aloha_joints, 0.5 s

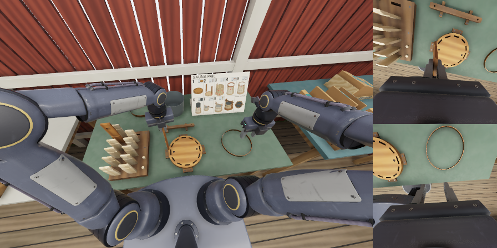R joints 0 -6 -15 122 -24 61 -4, 297 -336 260, 0 0 -100, 0 -100 0, 45. L joints -28 24 3 107 -21 62 52, 382 60 261, 0 1 -100, 15 -99 -1, 9. Torso joints 528. Base. Camera 43 -10 771, 57 -7 -82, -13 -99 0
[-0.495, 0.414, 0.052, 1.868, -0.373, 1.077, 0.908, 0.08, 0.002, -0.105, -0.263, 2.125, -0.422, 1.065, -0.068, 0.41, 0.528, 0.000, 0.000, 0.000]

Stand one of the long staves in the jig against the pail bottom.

[-0.493, 0.378, 0.086, 1.958, -0.384, 1.036, 0.810, 0.00, 0.002, -0.103, -0.263, 2.124, -0.422, 1.064, -0.068, 0.41, 0.528, 0.000, 0.000, 0.000]
